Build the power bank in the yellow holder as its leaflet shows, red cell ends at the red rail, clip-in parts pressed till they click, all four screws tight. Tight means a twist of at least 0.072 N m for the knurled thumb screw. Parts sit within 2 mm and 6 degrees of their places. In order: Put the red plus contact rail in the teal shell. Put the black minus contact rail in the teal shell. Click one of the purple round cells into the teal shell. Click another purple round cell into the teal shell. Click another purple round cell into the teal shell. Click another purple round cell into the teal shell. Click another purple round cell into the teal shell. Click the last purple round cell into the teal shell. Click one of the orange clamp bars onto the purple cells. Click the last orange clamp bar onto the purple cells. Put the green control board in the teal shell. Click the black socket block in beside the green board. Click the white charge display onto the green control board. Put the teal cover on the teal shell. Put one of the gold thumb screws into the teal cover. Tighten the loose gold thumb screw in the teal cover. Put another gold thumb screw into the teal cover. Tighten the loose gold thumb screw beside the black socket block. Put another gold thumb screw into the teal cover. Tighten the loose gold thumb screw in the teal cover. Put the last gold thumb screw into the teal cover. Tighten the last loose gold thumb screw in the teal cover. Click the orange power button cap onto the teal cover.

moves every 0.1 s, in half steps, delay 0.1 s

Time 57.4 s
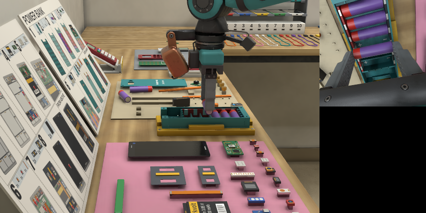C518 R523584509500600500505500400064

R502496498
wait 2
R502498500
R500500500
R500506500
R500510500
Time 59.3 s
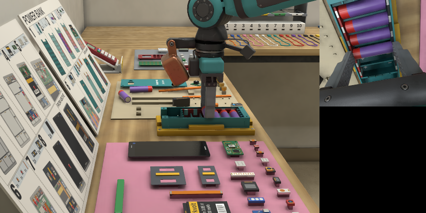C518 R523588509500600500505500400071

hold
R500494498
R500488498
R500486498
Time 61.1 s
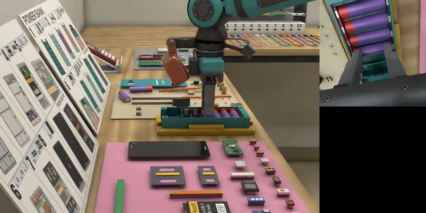C518 R523588509500600500505500400036

R500520498
hold
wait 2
R500496498
R500480500500502500500
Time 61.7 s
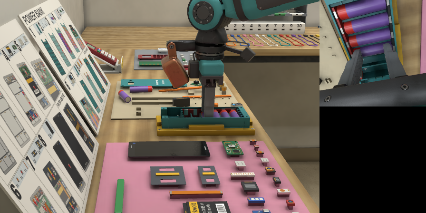C518 R523589509500600500505500400036

R494450510500506500500
R487420521500514502500
R474410547500530502500
R458422573500546500540
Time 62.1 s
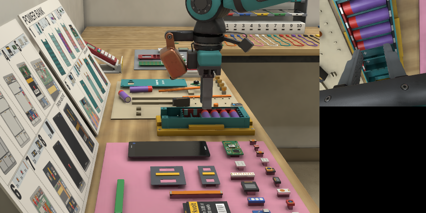C518 R521581512500600500499500400036

R441450599500560500540
R431476618500572500532
R425496627500578500500
R424506631500580500500
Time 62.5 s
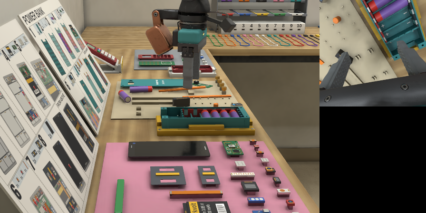C518 R512575528500600500465500406078

R424512633502582499500
R423514633502582499500
R422514634502582499500
R421514631501580502500
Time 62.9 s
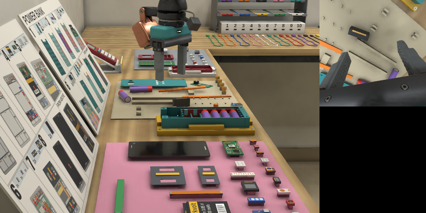C518 R498577551500600499425500434078

R423518629501580501500
R426524625502576501500
R435534610500568500500
R446542591500556500500
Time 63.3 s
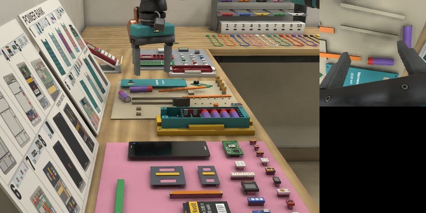C518 R488581568500600500407500464078

R462538565502542501500
R475530543502528501500
hold
hold
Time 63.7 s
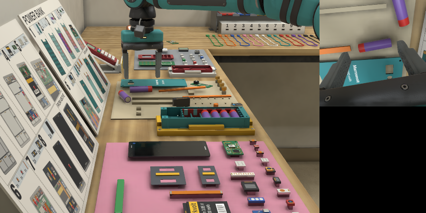C518 R483586577500600500402500482078

hold
R500498500
hold
hold
hold
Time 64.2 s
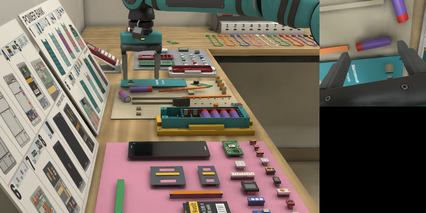C518 R482587578500600500401500483078

hold
R503502496
R503508496
R503518496
R503524496
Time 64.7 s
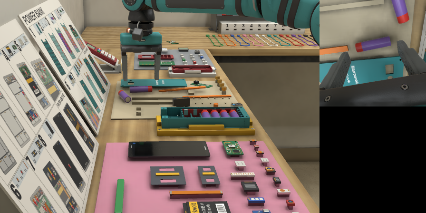C518 R482589578500600500401500483078

R501526496
R503526496
R500518498
hold
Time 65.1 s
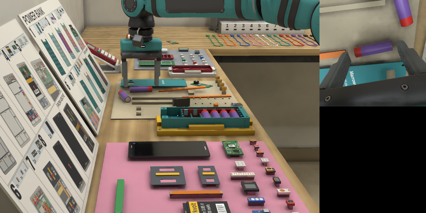C518 R482593577500600500401500483078

hold
hold
R502496498500500500460
R502496498500500500460
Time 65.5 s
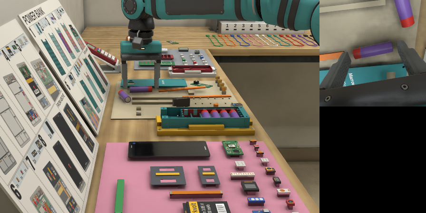C518 R482594578500600500401500483068

R502496498500500500460
R502496498500500500490
R502496498500500500490
R502496498500500500490
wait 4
R501482496
R501464496
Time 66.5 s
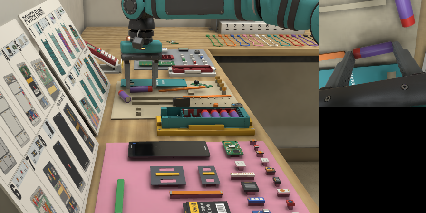C518 R482593578500600500401500483064

R503434492502498500500
R508410487502494500500
R518398467500482500500
R529400442500468500500
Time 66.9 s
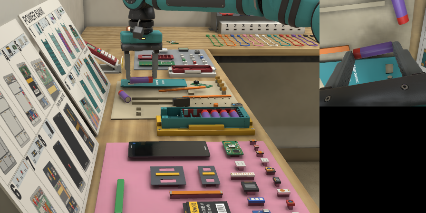C518 R484580575500600500402500478064

R544424411500450500500
R559450387500434500500
R568478370500424500500
R572496363500418500500
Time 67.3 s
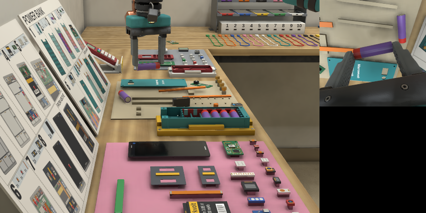C518 R490573561500600500412500452064

R575506359500416500500
R574510354500414500500
R576510356500414500500
R575512356500414500500
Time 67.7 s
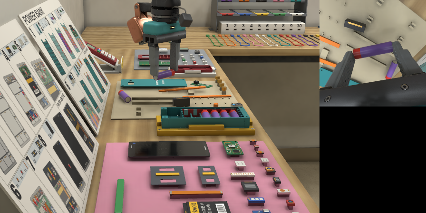C518 R501575540500600501442500418064

R574516359499416498500
R572520362497418499500
R565528376497426499500
R555534395498438501500
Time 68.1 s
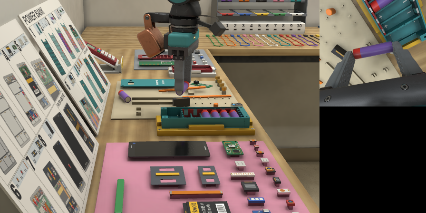C518 R512578519500600500482500402064

R541534423500454500500
R527528447500468500500
R517516469
hold
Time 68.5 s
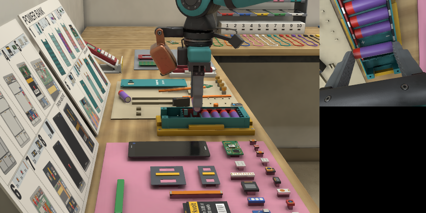C518 R518583509500600500504500400064

hold
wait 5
R500498500
R500504500
R500510500500498500500
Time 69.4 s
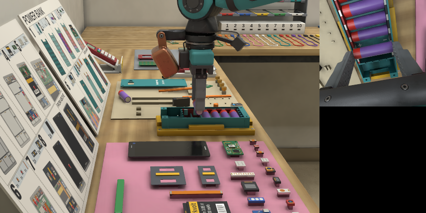C518 R518584509500600500505500400064

R500518500
R500524498
R502520498
hold
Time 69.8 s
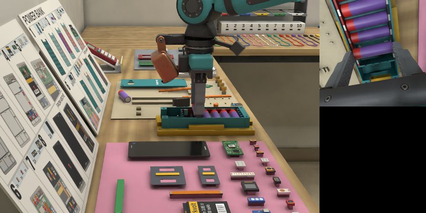C518 R517587509500600500505500400064

hold
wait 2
R500498498500500500510
R500498498500500500507
hold
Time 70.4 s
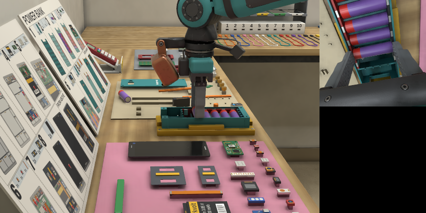C518 R518588509500600500505500400064

hold
R502496498
R502492498
R502486498
hold
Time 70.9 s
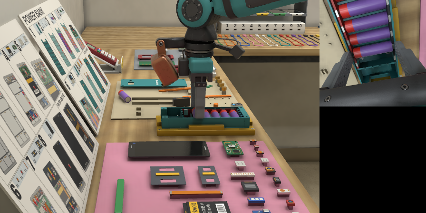C518 R518588509500600500505500400071

hold
hold
R502496498500500500465
hold
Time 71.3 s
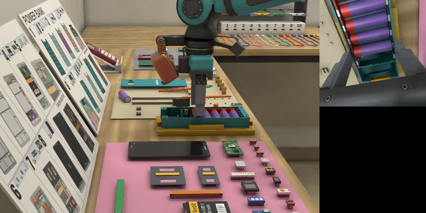C518 R518587509500600500505500400067

hold
hold
R500498498
R500506498
R500514498
